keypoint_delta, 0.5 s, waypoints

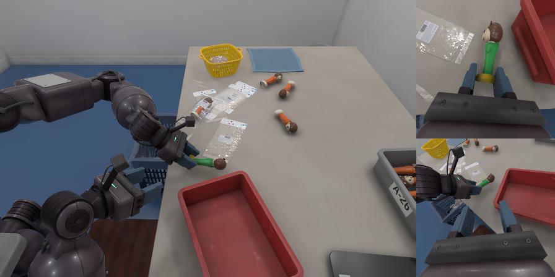R -147 488 347, 62 41 67, 73 0 -68, 52. L -59 605 517, 71 70 -10, -14 0 -99, 35. Camera 655, -1 71 71, 100 2 0

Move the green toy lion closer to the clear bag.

R500500500 L489528496498501483501501521
